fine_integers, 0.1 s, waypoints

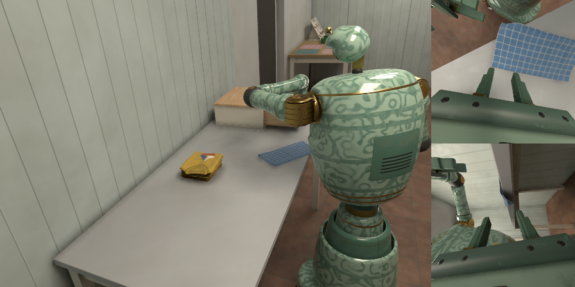R 362 -76 774, -11 99 11, 11 13 -99, 51. L 456 32 893, -11 4 -99, -21 98 6, 35. Base. Camera -918 788 1558, 88 -19 -43, -26 -96 -9
36153,-7579,77425,-14460,-1710,-141,5120,45645,3213,89319,3257,-30129,-747,3539,0,0,0

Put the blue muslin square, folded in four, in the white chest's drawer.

36129,-7197,76806,-14204,-1867,-306,5138,45710,3240,89268,3336,-30138,-745,3443,7,1,-3
